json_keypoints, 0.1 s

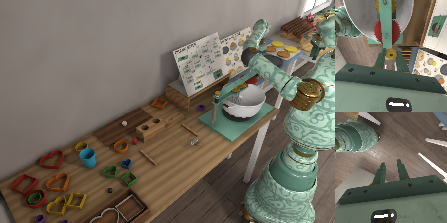R 257 -421 1118, -1 2 -100, 71 -71 -2, 31. L 472 -56 1142, 1 1 -100, 97 -26 0, 28. Base. Camera -200 1307 1943, 55 -52 -65, -69 -73 0
{"right": {"points": [257.4, -422.7, 1237.6, 238.8, -402.6, 1118.1, 274.6, -438.6, 1117.3]}, "left": {"points": [471.7, -56.5, 1262.0, 495.9, -62.0, 1142.1, 449.1, -49.6, 1141.9]}, "base": [0.0, 0.0, 0.000]}

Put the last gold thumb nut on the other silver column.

{"right": {"points": [256.7, -421.5, 1238.3, 238.2, -401.6, 1118.7, 274.0, -437.6, 1117.9]}, "left": {"points": [471.1, -55.5, 1262.6, 490.4, -59.9, 1142.7, 453.3, -50.0, 1142.5]}, "base": [-2.4, -26.1, 0.002]}
